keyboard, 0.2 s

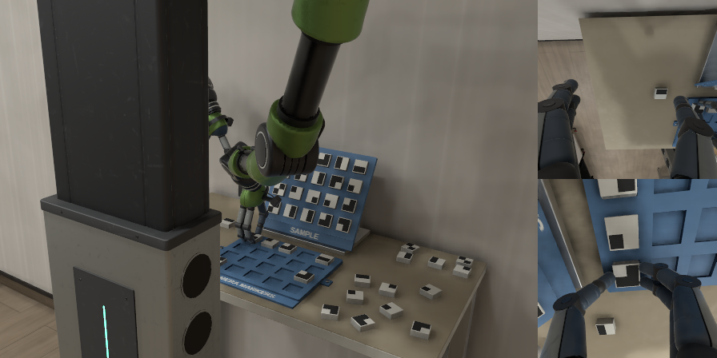R -26 604 1318, 0 100 0, -53 0 -85, 32, tips 0 -25 145, 12 24 146, -12 24 146. L -153 474 1551, 0 100 -1, 78 0 -63, 126, tips 0 75 145, 12 -74 147, -12 -74 147. Base. Camera 632, 1 32 95, 100 -3 0

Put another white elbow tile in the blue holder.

R> z3 thumb 0 -8 1 index 0 7 1 middle 0 7 1
